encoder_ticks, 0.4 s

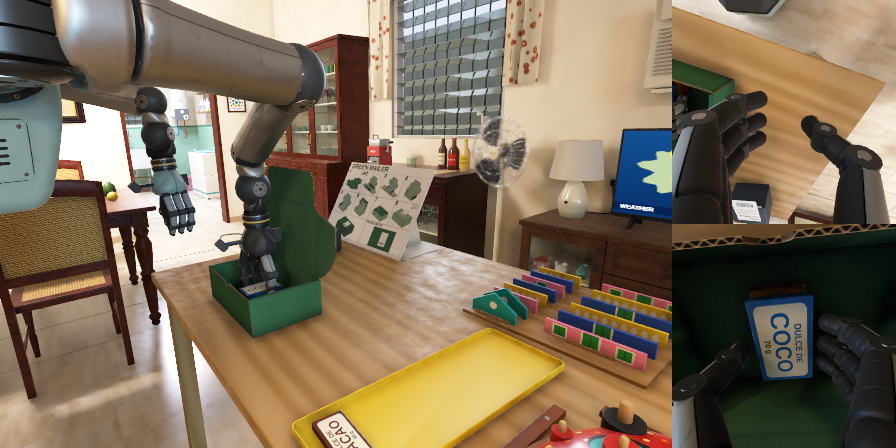R joints 87 2 -115 79 -65 1 93, 509 25 50, 1 -1 -100, 24 97 0, 66, tips 0 -42 145, 23 41 146, 0 41 146, -23 41 147. L joints 105 61 -115 120 -71 3 57, 446 287 169, 1 -9 -100, 1 100 -9, 34, tips 0 26 145, 23 -25 147, 0 -25 147, -23 -25 147. Torso joints 775. Base. Camera -7 -674 411, 72 64 -25, 66 -75 -4
3041,2067,740,2951,1309,2062,3102,66,0,-42,145,23,41,146,0,41,146,-23,41,147,3243,2737,739,3408,1237,2080,2698,34,0,26,145,23,-25,147,0,-25,147,-23,-25,147,775,0,0,2048

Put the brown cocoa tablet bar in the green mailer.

3106,2103,791,3030,1251,2089,3124,65,0,-42,145,23,41,146,0,41,146,-23,42,147,3243,2737,739,3409,1236,2080,2699,33,0,26,145,23,-25,147,0,-24,147,-23,-24,147,775,0,0,2048
